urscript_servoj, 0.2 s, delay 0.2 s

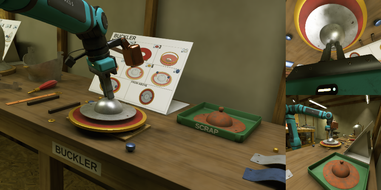R joints -40 -12 114 -14 67 51, 485 292 103, 30 -4 -95, 12 99 0, 17. Camera 58 -403 342, 61 74 -28, 79 -61 7
servoj([-0.6968, -0.2134, 1.9813, -0.2384, 1.1716, 0.8918])
rq_move(215)

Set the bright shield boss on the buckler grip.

servoj([-0.6965, -0.2109, 2.0036, -0.2418, 1.1468, 0.8982])
rq_move(255)
